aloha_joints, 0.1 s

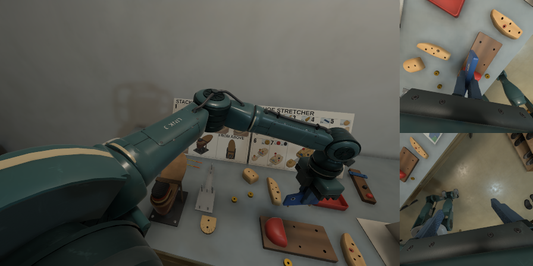R joints 28 128 -11 121 130 -91 18, 268 -399 400, 0 0 -100, 0 -100 0, 110. L joints 92 12 -103 74 95 -79 18, 514 21 157, 0 0 -100, -70 -71 0, 8. Torso joints 442. Base. Head 43 34. Camera 94 60 588, 60 56 -56, 68 -73 0
[1.601, 0.203, -1.789, 1.298, 1.654, -1.373, 0.308, 0.07, 0.493, 2.236, -0.187, 2.108, 2.265, -1.582, 0.309, 1.00, 0.442, 0.000, 0.000, 0.000, 0.749, 0.600]

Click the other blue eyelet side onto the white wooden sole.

[1.627, 0.368, -1.803, 1.462, 1.646, -1.374, 0.549, 0.00, 0.497, 2.234, -0.193, 2.113, 2.261, -1.578, 0.310, 1.00, 0.444, 0.000, 0.000, 0.000, 0.749, 0.600]
